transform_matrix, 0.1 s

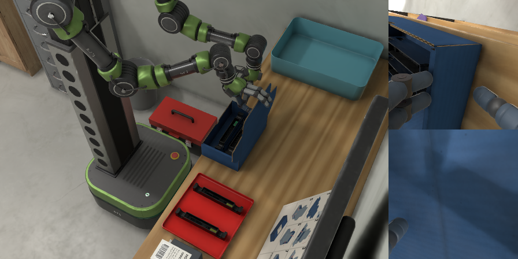R 636 49 241, 86 -2 -50, 50 -1 86, 91, tips 0 -54 146, 12 53 147, -12 53 147. L 517 179 67, 6 -71 -70, -7 70 -71, 40, tips 0 29 145, 12 -29 147, -12 -29 147. Base. Camera 1010 -932 1522, -33 49 -80, 86 50 -5
right matrix: 0.023 0.503 0.864 0.636 1.000 -0.012 -0.019 0.049 0.001 0.864 -0.503 0.241; gripper: 0.091; thumb: 0.000 -0.054 0.146; index: 0.012 0.053 0.147; middle: -0.012 0.053 0.147
left matrix: -0.996 -0.066 0.063 0.517 -0.092 0.699 -0.710 0.179 0.003 -0.713 -0.702 0.067; gripper: 0.040; thumb: 0.000 0.029 0.145; index: 0.012 -0.029 0.147; middle: -0.012 -0.029 0.147
base: 0.000 0.000 0.000

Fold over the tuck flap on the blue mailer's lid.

right matrix: 0.023 0.460 0.888 0.637 1.000 -0.015 -0.018 0.048 0.006 0.888 -0.460 0.241; thumb: 0.000 -0.055 0.146; index: 0.012 0.054 0.147; middle: -0.012 0.054 0.147
left matrix: -0.996 -0.069 0.061 0.516 -0.092 0.704 -0.704 0.178 0.006 -0.707 -0.707 0.064; gripper: 0.026; index: 0.012 -0.023 0.146; middle: -0.012 -0.022 0.146
